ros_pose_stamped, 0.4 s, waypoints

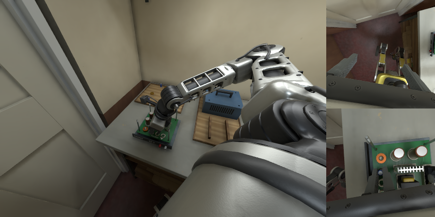R 360 -224 46, 32 22 -92, 57 -82 0, 11. L 282 192 366, 0 0 -100, 0 -100 0, 110. Base. Head -42 42. Camera 102 -56 446, 55 -50 -67, -67 -74 0
right_pose: {position: {x: 0.3604, y: -0.2242, z: 0.0457}, orientation: {x: -0.935, y: -0.293, z: -0.190, w: 0.057}}
right_gripper: {position: 0.0113}
left_pose: {position: {x: 0.2821, y: 0.1922, z: 0.3659}, orientation: {x: 1.000, y: 0.000, z: 0.000, w: 0.000}}
left_gripper: {position: 0.1100}
base: {forward: 0.0000, left: 0.0000, turn_left: 0.000}
head: {pan: -0.741, tilt: 0.730}

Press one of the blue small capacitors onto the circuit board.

right_pose: {position: {x: 0.3606, y: -0.2240, z: 0.0456}, orientation: {x: -0.936, y: -0.293, z: -0.185, w: 0.056}}
right_gripper: {position: 0.0263}
left_pose: {position: {x: 0.2822, y: 0.1925, z: 0.3661}, orientation: {x: 1.000, y: 0.000, z: 0.000, w: 0.000}}
base: {forward: -0.0005, left: 0.0000, turn_left: 0.000}
